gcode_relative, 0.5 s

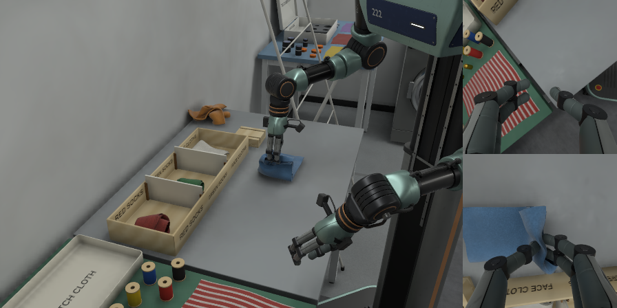R 274 -276 83, 6 7 -100, 67 73 9, 0, tips 0 -8 143, 12 10 145, -12 9 145. L 426 169 107, 34 -41 -85, -94 -8 -33, 30, tips 0 24 146, 12 -23 147, -12 -23 147. Base. Camera 854 811 800, -32 -81 -50, -93 37 -1

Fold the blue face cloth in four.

T1 G91 G1 X-0.4 Y-0.9 Z0.7 A0.1 B-0.3 C0.0 S0.0
